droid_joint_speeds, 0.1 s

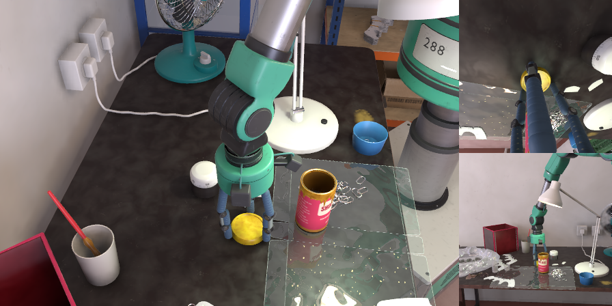R joints -1 41 32 79 2 32 -16, 747 17 18, -7 2 -100, 26 -97 -4, 71. Torso joints 148. Camera 1130 454 756, -44 -58 -68, -79 61 0

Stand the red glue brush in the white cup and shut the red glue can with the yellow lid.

[0.01, 0.00, 0.00, 0.00, 0.00, -0.01, 0.00, 0.73, 0.000]
